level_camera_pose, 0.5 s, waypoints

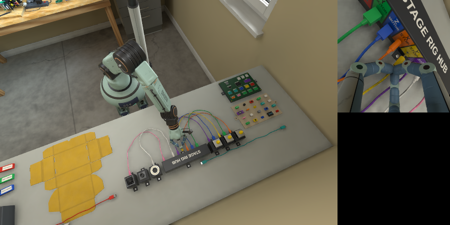R 31 984 251, 26 81 -53, -74 -19 -65, 0, tips 0 -9 133, 5 3 131, -7 6 134. Base. Camera 1019, -4 90 44, 100 4 0
R508746313526581447426481435000t500500500i500500500m500500500 B500500500

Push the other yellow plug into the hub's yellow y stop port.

R509746311526580446426481435001t500513489i487492488m518488482
